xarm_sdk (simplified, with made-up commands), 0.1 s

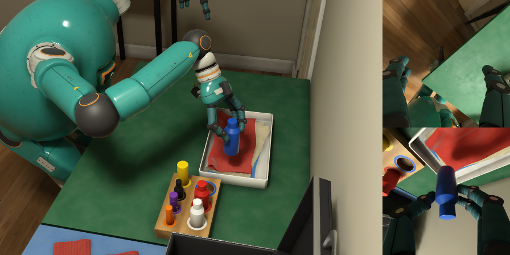R 593 -278 142, 43 -24 -87, 48 88 -1, 33, tips 0 -25 145, 12 26 146, -12 24 146. L 381 306 203, 8 0 -100, 71 -71 6, 126, tips 0 75 145, 12 -74 146, -12 -74 146. Base. Camera 677 -1164 847, -16 77 -62, 98 21 0
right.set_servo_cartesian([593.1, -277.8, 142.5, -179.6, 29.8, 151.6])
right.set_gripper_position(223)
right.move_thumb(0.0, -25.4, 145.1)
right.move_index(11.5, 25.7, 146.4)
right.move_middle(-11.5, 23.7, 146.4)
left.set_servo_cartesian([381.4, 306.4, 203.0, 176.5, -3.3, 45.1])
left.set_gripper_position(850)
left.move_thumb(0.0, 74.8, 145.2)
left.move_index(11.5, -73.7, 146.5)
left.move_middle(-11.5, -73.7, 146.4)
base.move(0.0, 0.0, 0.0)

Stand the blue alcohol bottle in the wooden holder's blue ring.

right.set_servo_cartesian([575.8, -304.1, 139.5, -179.3, 29.4, 148.3])
right.set_gripper_position(121)
right.move_thumb(0.0, -16.8, 142.8)
right.move_index(11.5, 19.9, 144.9)
right.move_middle(-11.5, 17.0, 144.9)
left.move_thumb(0.0, 75.4, 146.0)
left.move_index(11.5, -74.0, 146.4)
left.move_middle(-11.5, -74.1, 146.4)
